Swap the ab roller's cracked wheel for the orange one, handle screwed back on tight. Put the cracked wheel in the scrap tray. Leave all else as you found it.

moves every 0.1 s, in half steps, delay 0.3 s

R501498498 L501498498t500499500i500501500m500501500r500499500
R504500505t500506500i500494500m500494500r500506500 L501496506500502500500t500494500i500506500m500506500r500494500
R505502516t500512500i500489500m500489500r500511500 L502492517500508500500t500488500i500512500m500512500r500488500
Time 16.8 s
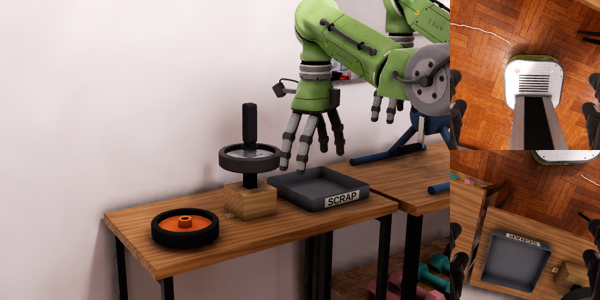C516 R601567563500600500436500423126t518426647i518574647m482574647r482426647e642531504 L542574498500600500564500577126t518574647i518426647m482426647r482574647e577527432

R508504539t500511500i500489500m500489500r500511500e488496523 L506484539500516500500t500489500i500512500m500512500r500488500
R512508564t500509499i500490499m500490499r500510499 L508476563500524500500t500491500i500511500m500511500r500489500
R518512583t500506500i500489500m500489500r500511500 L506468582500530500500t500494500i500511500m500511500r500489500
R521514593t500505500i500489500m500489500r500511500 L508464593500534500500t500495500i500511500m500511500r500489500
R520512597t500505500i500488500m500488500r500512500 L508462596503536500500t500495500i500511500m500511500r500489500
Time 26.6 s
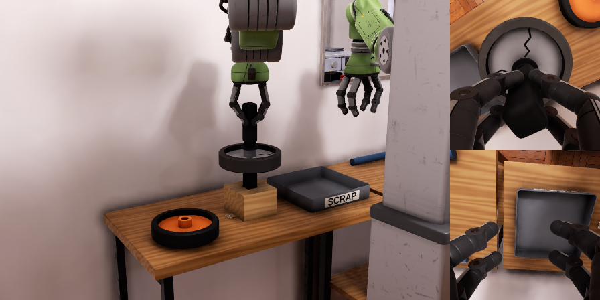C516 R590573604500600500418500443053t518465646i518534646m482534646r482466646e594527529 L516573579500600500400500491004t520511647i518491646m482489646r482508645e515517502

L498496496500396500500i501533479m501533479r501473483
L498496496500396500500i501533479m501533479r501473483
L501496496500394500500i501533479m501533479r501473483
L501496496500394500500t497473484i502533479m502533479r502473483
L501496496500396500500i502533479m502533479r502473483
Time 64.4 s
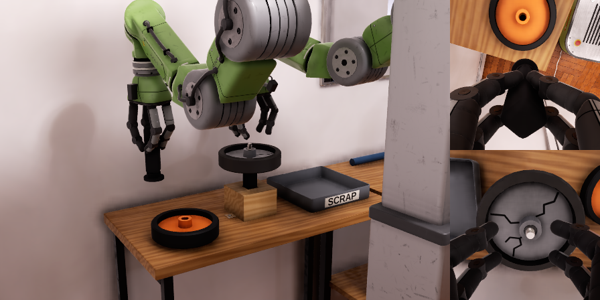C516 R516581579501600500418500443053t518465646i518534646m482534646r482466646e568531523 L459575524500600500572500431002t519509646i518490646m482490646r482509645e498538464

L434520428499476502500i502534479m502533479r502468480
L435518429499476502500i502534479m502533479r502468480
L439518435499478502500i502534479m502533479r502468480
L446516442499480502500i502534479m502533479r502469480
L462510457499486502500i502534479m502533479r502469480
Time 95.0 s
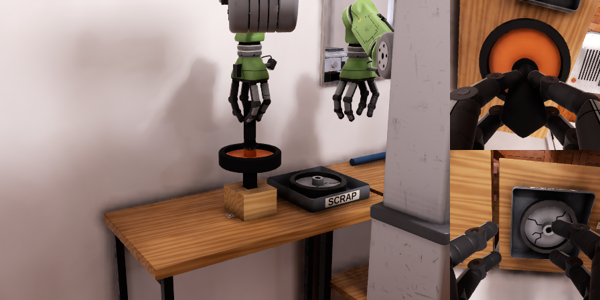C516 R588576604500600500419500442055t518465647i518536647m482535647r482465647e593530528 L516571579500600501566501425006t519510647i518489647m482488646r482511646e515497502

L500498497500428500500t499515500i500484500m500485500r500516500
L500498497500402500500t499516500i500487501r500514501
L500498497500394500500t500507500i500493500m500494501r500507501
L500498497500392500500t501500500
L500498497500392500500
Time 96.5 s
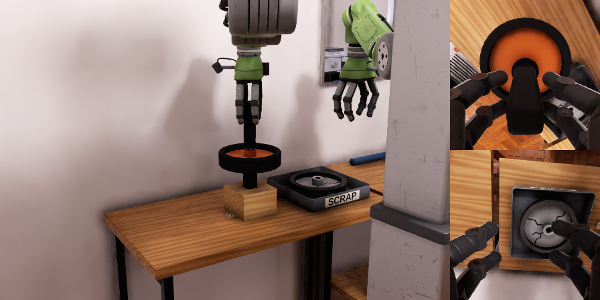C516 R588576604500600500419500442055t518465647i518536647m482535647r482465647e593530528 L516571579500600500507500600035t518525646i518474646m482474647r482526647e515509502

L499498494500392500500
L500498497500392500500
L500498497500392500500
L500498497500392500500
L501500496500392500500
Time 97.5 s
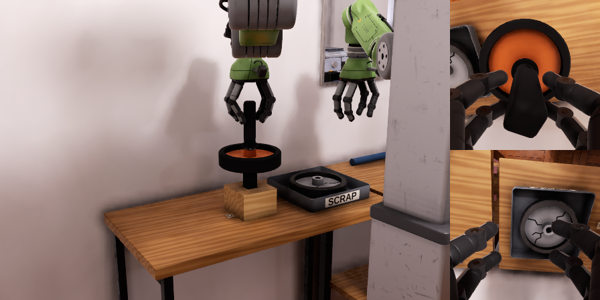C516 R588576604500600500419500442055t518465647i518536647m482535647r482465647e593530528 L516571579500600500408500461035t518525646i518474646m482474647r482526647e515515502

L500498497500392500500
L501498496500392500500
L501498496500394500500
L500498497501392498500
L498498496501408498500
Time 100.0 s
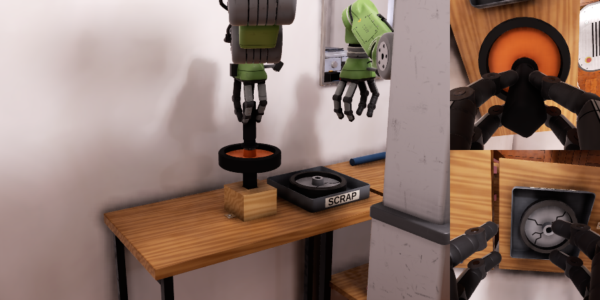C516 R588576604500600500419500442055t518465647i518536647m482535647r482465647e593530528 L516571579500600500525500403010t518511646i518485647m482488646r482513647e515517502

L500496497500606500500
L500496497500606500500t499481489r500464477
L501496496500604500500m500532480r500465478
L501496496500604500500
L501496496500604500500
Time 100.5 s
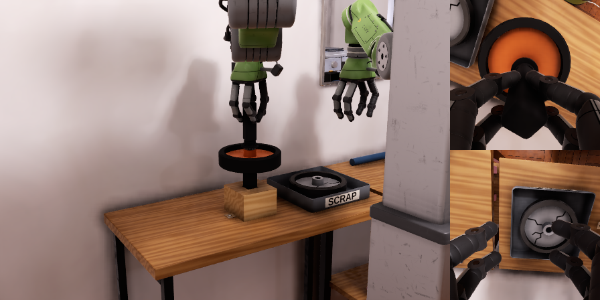C516 R588576604500600500419500442055t518465647i518536647m482535647r482465647e593530528 L515572579500600500433500426003t520507644i518488645m482492645r482510646e515516502

L501496496500606500500
L501496496500606500500
L499496494500604500500
L499496494499604502500
L500496497499604502500
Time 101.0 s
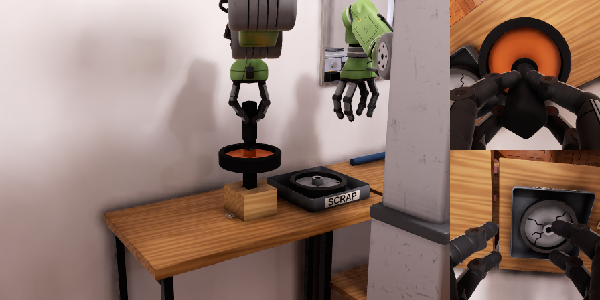C516 R588576604500600500419500442055t518465647i518536647m482535647r482465647e593530528 L516572579500600501401500515003t520508644i518488645m482492645r482510646e515515501

L500496497500606500500
L498496496500606500500
L498496496500604500500
L498496496502604501500
L499496494502606501500
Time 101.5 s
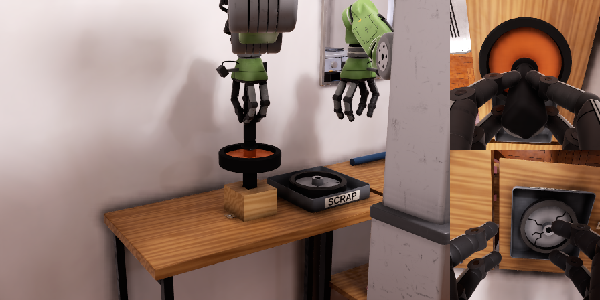C516 R588576604500600500419500442055t518465647i518536647m482535647r482465647e593530528 L516572579500600500458500591003t520508644i518488645m482492645r482510646e515513501

L501496496502604501500
L500496497502604501500
L500496497500606500500i501534479m501532480r501464477
L498496496499604502500
L498496496502604501500
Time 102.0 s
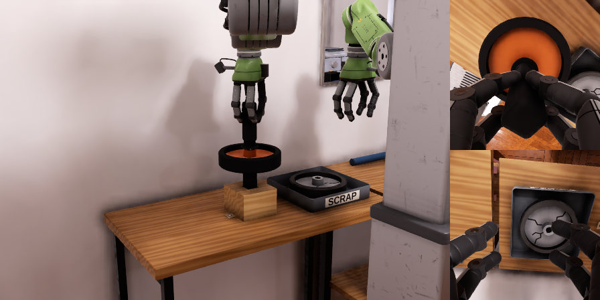C516 R588576604500600500419500442055t518465647i518536647m482535647r482465647e593530528 L516572579500600500553499585003t520508644i518488645m482492645r482510646e515510501

L500496497503604500500
L500496497502606501500t498482489i501533479m501532480r501464477
L500496497500590500500i501534479m501532481r501464477
L500496497500548500500i501534479m501532481r501464477
Lt498483491i501532481m501530482r501466479
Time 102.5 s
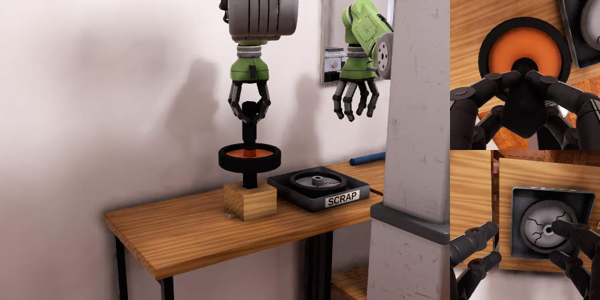C516 R588576604500600500419500442055t518465647i518536647m482535647r482465647e593530528 L516572579500600500600500503003t520508644i518488645m482492645r482510646e515507501

Lt498488495i502524487m502522489r502473486
Li502524487m502522489r502473486
Lt499488494i502524487m502522489r502472485
Li502524487m502523488r502472484
Li502524487m502523488r502472484
L499494494i502524487m502523488r502472484
Li502524487m502523488r502472484
Li502524487m502522488r502472484
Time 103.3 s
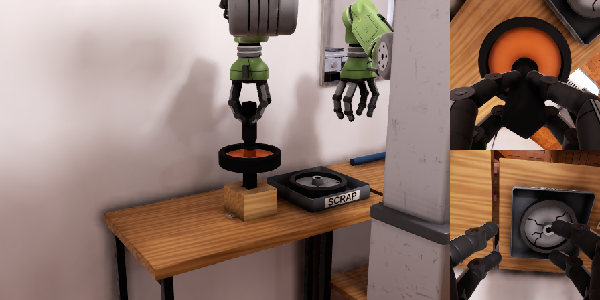C516 R588576604500600500419500442055t518465647i518536647m482535647r482465647e593530528 L516572579500600500596500472004t519509645i518488646m482491646r482510647e515505502

Li502524487m502522488r502472484
Lt499489494i502521489m502519490r502476487
Lt499495498i501509496m501508497r501489496
Lt500501500i500499500m500499500r500501500
L500496497t500501500
L500496497501498498500t500502500i500499500m500499500r500502500
L500496497501486498500t500502500i500499500m500498500
L498498496500472500500t500504500i500496500m500495500r500504500
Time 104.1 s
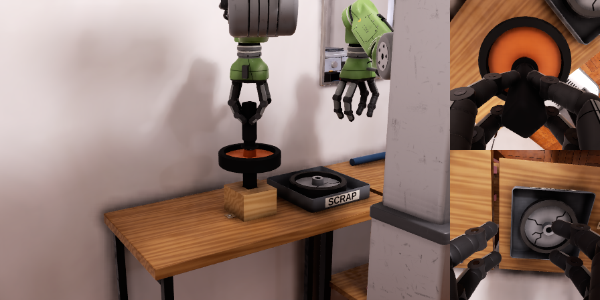C516 R588576604500600500419500442055t518465647i518536647m482535647r482465647e593530528 L516572579500600500596500472006t519509645i518487646m482490646r482511647e515505501

L499498494500444500500t499512500i500489500m500487500r500512499
L501500496500416500500t499516500i500488500m500486500r500513499
L501502496500402500500t499510500i500493500m500490500r500509499
L500498497500398500500t500503500m500496500r500504500
L498498496500396500500
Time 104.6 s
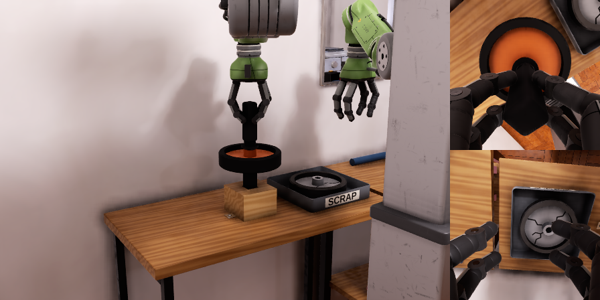C516 R588576604500600500419500442055t518465647i518536647m482535647r482465647e593530528 L516571579500600500600500496018t519516646i518482646m482484646r482517647e515506501

L498498496500396500500
L500498497500398500500
L501498496500398500500
L501498496500396500500
L500498497500396500500
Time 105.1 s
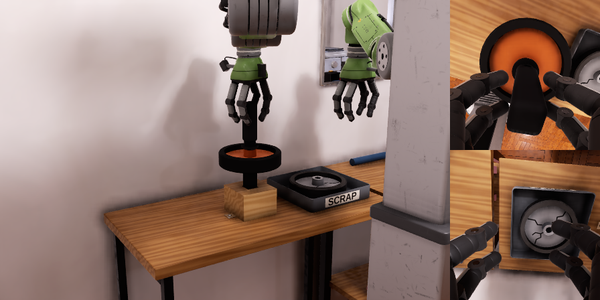C516 R588576604500600500419500442055t518465647i518536647m482535647r482465647e593530528 L515571579500600500561500579035t519526646i518475646m482475647r482526646e515510501

L500498497500396500500
L501498496500398500500
L500498497500398500500
L500498497500396500500
L498498496500396500500
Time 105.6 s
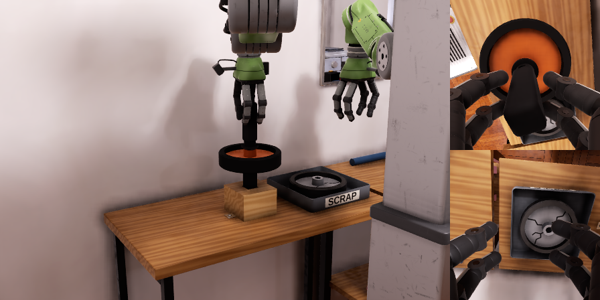C516 R588576604500600500419500442055t518465647i518536647m482535647r482465647e593530528 L516571579500600500468500595035t519526646i518475646m482475647r482526646e515513501

L499498494500398500500
L500498497500398500500
L500498497500396500500
L500498497500396500500
L501500496500398500500
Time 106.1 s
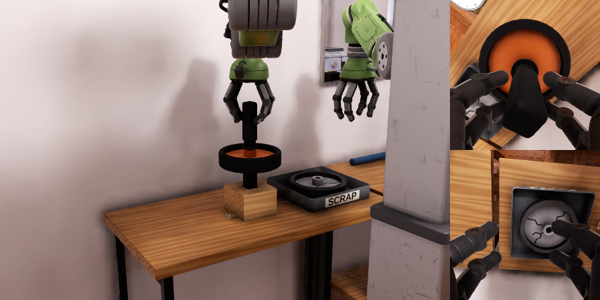C516 R588576604500600500419500442055t518465647i518536647m482535647r482465647e593530528 L516571579500600500404500527035t519526646i518475646m482475647r482526646e515515501

L500498497501398498500
L500498497501398498500
L498498496500396500500
L498498496500398500500
L501498496500432500500
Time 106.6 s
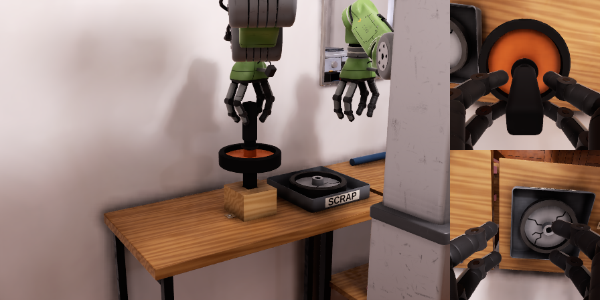C516 R588576604500600500419500442055t518465647i518536647m482535647r482465647e593530528 L516572579500600500424500436035t519526646i518475646m482475647r482526646e515517502

L501498496500474500500
hold
hold
Li500501500m500502500r500499500
Lt500496500i500504500m500505500r500495500
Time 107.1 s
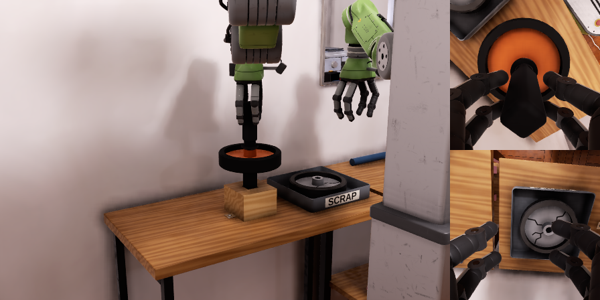C516 R588576604500600500419500442055t518465647i518536647m482535647r482465647e593530528 L516572579500600500483500401035t519526646i518475646m482475647r482526646e515517502

L500498497500502500500
Li500504500m500505500r500495500
L500498497500502500500t500497500i500504500m500505500r500495500
Lt500497500i500504500m500505500r500495500
L498498496502502501500t500497501i500504500m500505500r500495500
L499498494502504501500t500497501i500504500m500505500r500495500
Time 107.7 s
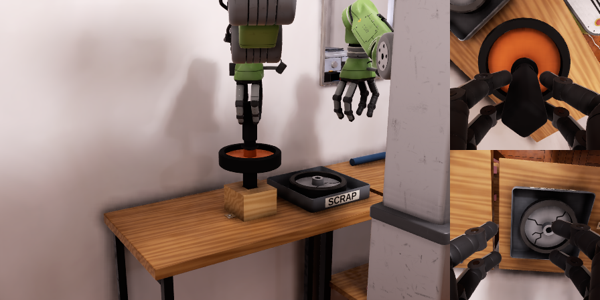C516 R588576604500600500419500442055t518465647i518536647m482535647r482465647e593530528 L516572579500600500482500402027t519522646i518479646m482480647r482520646e515517502

L501498496500514500500t500496500i500504500m500505500r500495500
L500498497500530500500t500495500i500504500m500505500r500495500
L500498497500560500500t500495500i500504500m500501500r500495500
L500498497500588500500t500495500i500499500m500499500r500499500
L501498496500600500500t500495500r500500499
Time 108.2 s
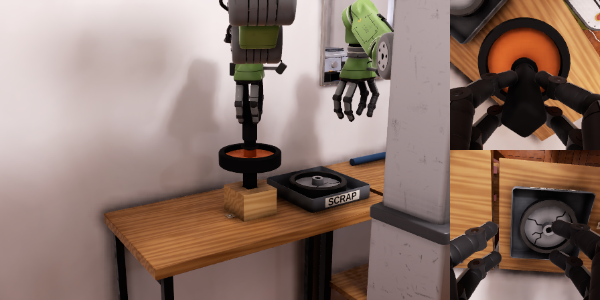C516 R588576604500600500419500442055t518465647i518536647m482535647r482465647e593530528 L516571579500600500474500404016t519517647i518485646m482487647r482513647e515517502

L501500496500604500500t500499500i500501500m500501500r500497499
L501500496500604500500t500492496i500516494m500515494r500483493
L498498496500604500500t500483491i500529486m500528486r500470485
L500498497500602500500t500477486i500537478m500535478r500463477
L500498497500602500500i500534479
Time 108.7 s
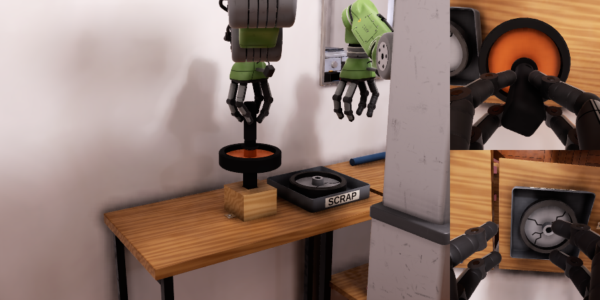C516 R588576604500600500419500442055t518465647i518536647m482535647r482465647e593530528 L516572579500600500410500456011t519511647i518484647m482488647r482513647e515516502

L501496496500604500500t499481489r500464477
L499496494500604500500i500533480m500531480
L499496494500604500500
L498496496500604500500
L498496496502604501500
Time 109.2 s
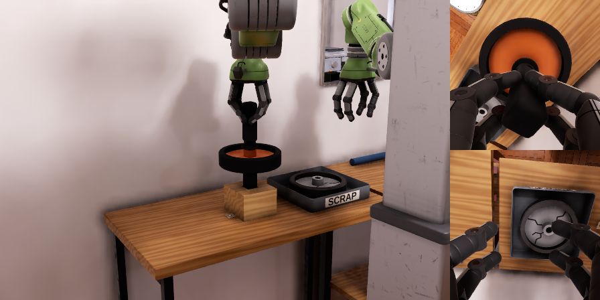C516 R588576604500600500419500442055t518465647i518536647m482535647r482465647e593530528 L516572579500600500413500550002t520507644i518488646m482492645r482511646e515515501

L498496496502602501500
L501496496500602500500
L500496497500604500500
L500496497502604501500
L498496496502604501500
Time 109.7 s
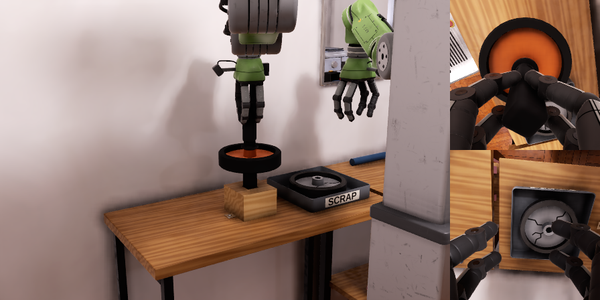C516 R588576604500600500419500442055t518465647i518536647m482535647r482465647e593530528 L516572579500600500492500600002t520507644i518488646m482492645r482511646e515513501

Re499502504 L499496494502604501500e500480503
L500496497502602501500
L500496497500602500500
L498496496500604500500
L498496496502604501500
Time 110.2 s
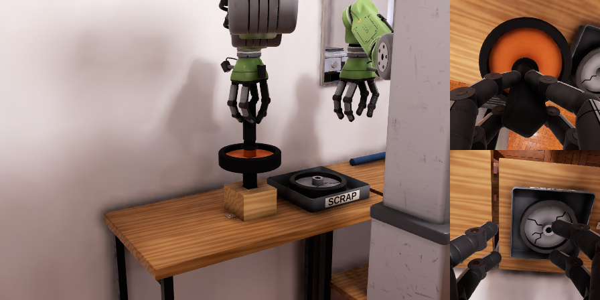C516 R588576604500600500419500442055t518465647i518536647m482535647r482465647e593530528 L516572579500600500579500562002t520507644i518488646m482492645r482511646e515510501

L500496497502596501500
L501496496500560500500
L501496496501522498500
Lt498482490i501533480m501531480r501464477
hold
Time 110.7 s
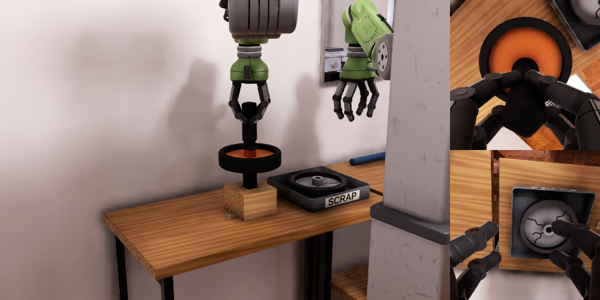C516 R588576604500600500419500442055t518465647i518536647m482535647r482465647e593530528 L516572579499600500597501476002t520507644i518488646m482492645r482511646e515506501

Lt498486493i501526486m501525486r501471484
Lt500495498i500509496m500509496r500489496
L500496497500498500500t500501500i500499500m500499500r500501500
Li500499500m500499500r500501500
L498498496500496500500t500501500i500499500m500499500r500501500
L498498496500484500500t500502499i500499499m500499499r500502499
L498498496500468500500t499506500i500495500m500493500r500506500
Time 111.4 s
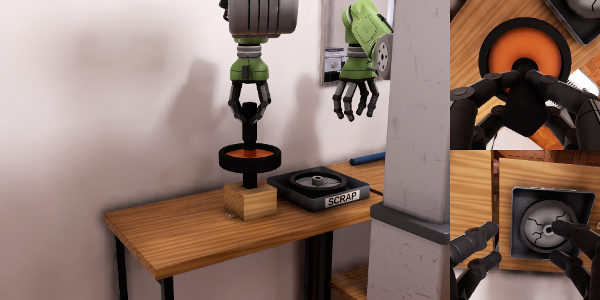C516 R588576604500600500419500442055t518465647i518536647m482535647r482465647e593530528 L516572579500600500596500472005t520508645i518487646m482491646r482512647e515506501

L501498496502438501500t499515500i500487500m500485500r500513499
L501498496502410501500t498517501i500489501m500484500r500511500
L501500496501398498500t499510501i500494500m500490500r500507500
L500498497501396498500t499503501i500498500m500497500
L498498496500394500500t500499501m500500501
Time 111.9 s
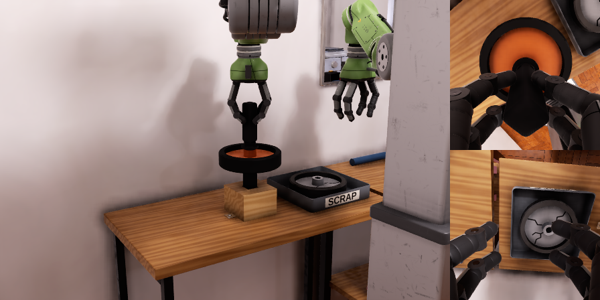C516 R588576604500600500419500442055t518465647i518536647m482535647r482465647e593530528 L515572579500600500600500499019t519516645i518481646m482483646r482519647e515507501

L498498496500394500500
L500498497500396500500
L501498496500394500500
L501498496500394500500
L501498496500396500500
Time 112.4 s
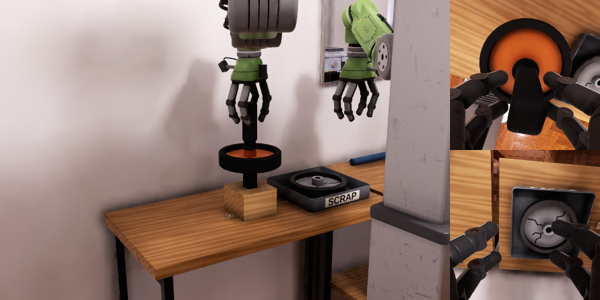C516 R588576604500600500419500442055t518465647i518536647m482535647r482465647e593530528 L515572579500600500556500583035t518526647i518475646m482474647r482525646e515510501

L500498497500394500500
L500498497501394498500
L500498497501394498500
L498498496500396500500
L500498497500396500500
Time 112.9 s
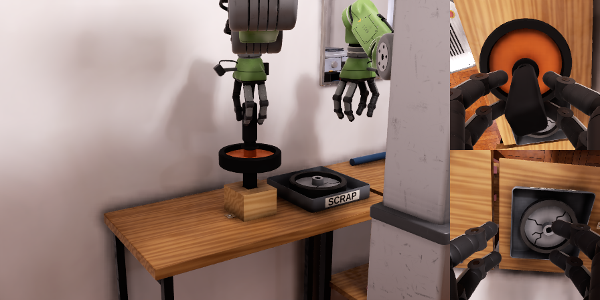C516 R588576604500600500419500442055t518465647i518536647m482535647r482465647e593530528 L516572579500600500461500592035t518526647i518475646m482474647r482525646e515513501

L500498497500394500500
L500498497500394500500
L500498497500394500500
L499498494500396500500
L499498494501396498500
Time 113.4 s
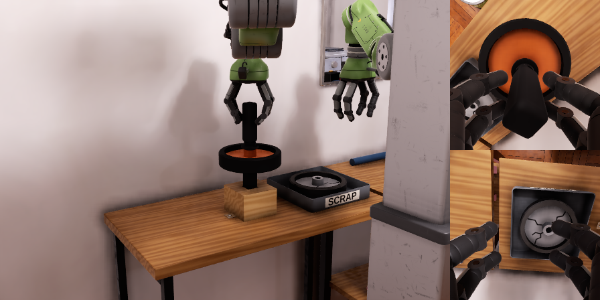C516 R588576604500600500419500442055t518465647i518536647m482535647r482465647e593530528 L516572579500600500402500517035t518526647i518474646m482474647r482525646e515515501

L500498497501394498500
L500498497500394500500
L500498497500394500500
L500498497500402500500
L500498497500440500500
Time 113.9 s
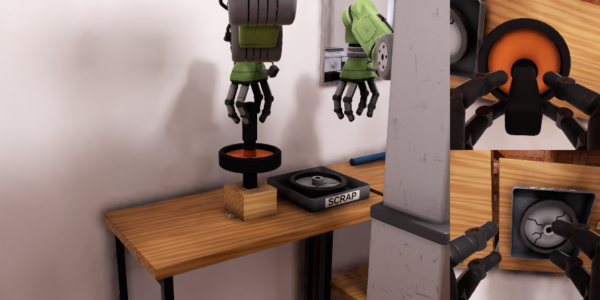C516 R588576604500600500419500442055t518465647i518536647m482535647r482465647e593530528 L516572579500600500432500427035t518526647i518474646m482474647r482525646e515517502

L500498497500478500500
L499498494
hold
hold
L500498497501502498500t500497500i500502500m500503500r500497500
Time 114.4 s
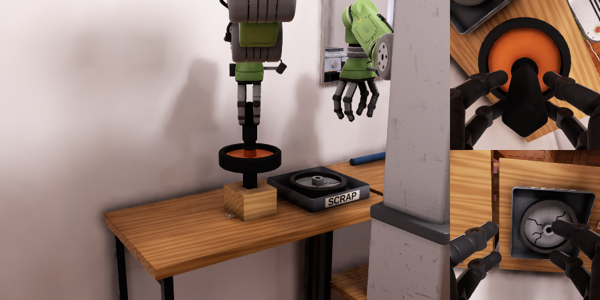C516 R588576604500600500419500442055t518465647i518536647m482535647r482465647e593530528 L516572579500600500493500400035t518526647i518474646m482474647r482525646e515517502

Lt500495500i500504500m500506500r500495500
L500500497500502500500t500495500
Lt500495500i500504500m500506500r500495500
L501498496500502500500t500495500i500504500m500506500r500495500
Lt500495500i500504500m500506500r500495500
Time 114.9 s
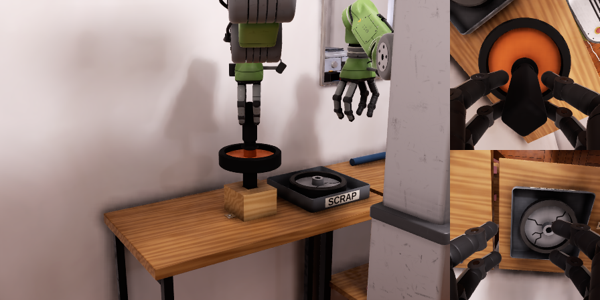C516 R588576604500600500419500442055t518465647i518536647m482535647r482465647e593530528 L516572579500600500492500400031t518523647i518476646m482477647r482523646e515517502

L498498496502502501500t500495500i500504500m500506500r500495500
L498498496502504501500t500495500i500504500m500506500r500495500
L500498497500514500500t500495500i500504500m500506500r500495500
L500498497500530500500t500495500i500504500m500503499r500495500
L500498497500560500500t500500499i500504500m500500499r500495500
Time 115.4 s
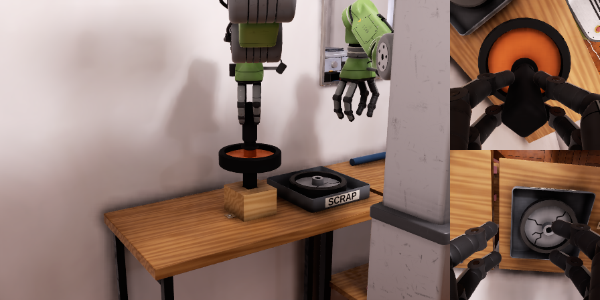C516 R588576604500600500419500442055t518465647i518536647m482535647r482465647e593530528 L516572579500600500490500400017t518515647i518482646m482485647r482516647e515517502

L501498496500590500500t500499499i500500501m500502499r500499499
L501498496500604500500t500490495i500514494m500516493r500486493
L501498496500606500500t500480491i500527486m500529485r500473485
L500498497500606500500t500475486i500535478m500536477r500465477
L500496497500604500500t499477487i500534479m500534478r500465478
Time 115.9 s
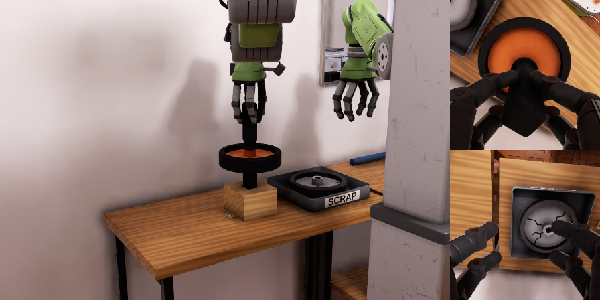C516 R588576604500600500419500442055t518465647i518536647m482535647r482465647e593530528 L516572579500600500448500414011t519512646i518485647m482488647r482512647e515517502

L498496496500604500500m500533479
L499496494500606500500
L501496496500606500500t498479488
L501496496500606500500
L500496497502606501500
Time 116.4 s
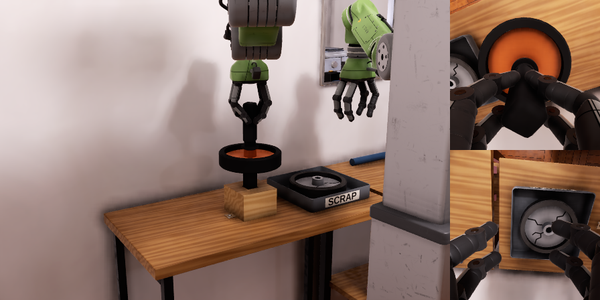C516 R588576604500600500419500442055t518465647i518536647m482535647r482465647e593530528 L516572579500600500400500497003t520507645i518488646m482492646r482510646e515515502

L498496496502606501500
L499496494500604500500
L499496494500604500500
L500496497502606501500
L500496497502606501500
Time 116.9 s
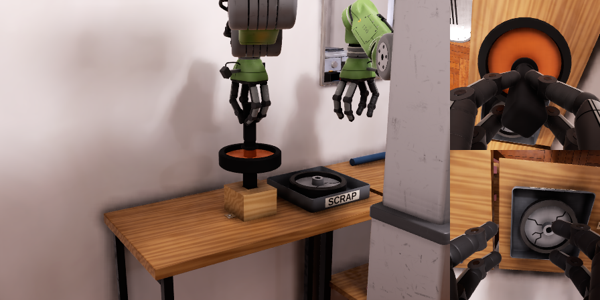C516 R588576604500600500419500442055t518465647i518536647m482535647r482465647e593530528 L516572579500600500443500582003t520507645i518488645m482492646r482510646e515514501

L498496496500606500500
L498496496500606500500
L500496497502606501500
L501496496502604501500
L501496496500604500500
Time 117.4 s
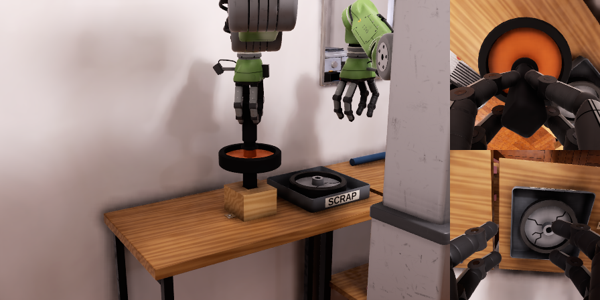C516 R588576604500600500419500442055t518465647i518536647m482535647r482465647e593530528 L516572579500600500538500593003t520507645i518488645m482492646r482510646e515511501

L500496497500606500500
L498496496500606500500
Re499502504 L498496496501598498500e499480502
L500496497501562498500
Re499488504 Lt498480489i501534479m501533479r501466478
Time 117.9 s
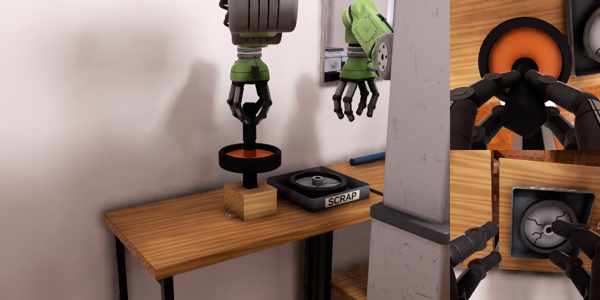C516 R588576604500600500419500442055t518465647i518536647m482535647r482465647e593530528 L516572579500600500598500519003t520507645i518488645m482492646r482510646e515508501

hold
hold
Lt498484492i501526486m501526486r501473485
Lt500494497i500510496m500509496r500490496
L498496496500498500500t500501500i500499500m500499500r500501500
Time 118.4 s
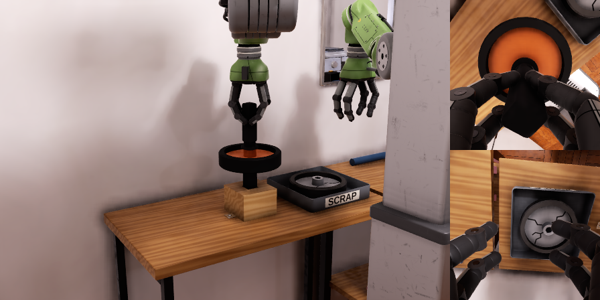C516 R588576604500600500419500442055t518465647i518536647m482535647r482465647e593530528 L516572579500600500596500472003t520507645i518488645m482492646r482510646e515506501

L498496496500496500500i500499500m500499500r500501500
L499498494502484501500t500501500i500499500m500499500r500501500
L501498496502468501500t500502499i500498499m500499499r500501499
L500498497500438500500t499506500i500495500m500493500r500505500
L500498497500410500500t499514500i500488500m500486499r500513500
L498498496500398500500t498516500i500489501m500483500
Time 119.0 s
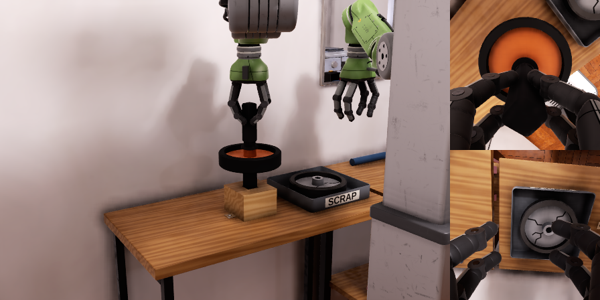C516 R588576604500600500419500442055t518465647i518536647m482535647r482465647e593530528 L516572579500600500597500478009t520510646i518485646m482489647r482513646e515506501

L501498496501396498500t499510500i500493500m500490500
L500498497501396498500t500502500i500498500m500497500
L498498496500396500500m500501500
L498498496500396500500
L501500496500396500500
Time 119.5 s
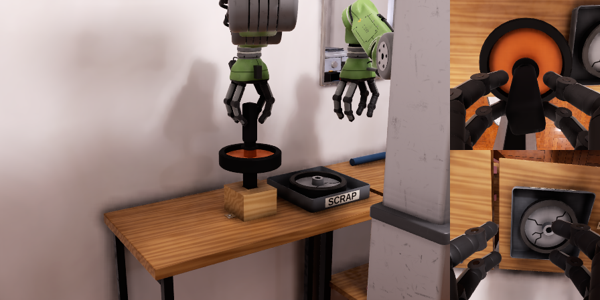C516 R588576604500600500419500442055t518465647i518536647m482535647r482465647e593530528 L516572579500600500584500554037t518527646i518474646m482473646r482524646e515509501

L501498496500396500500
L500498497500396500500
L500498497500394500500
L500498497500394500500
L500498497500396500500
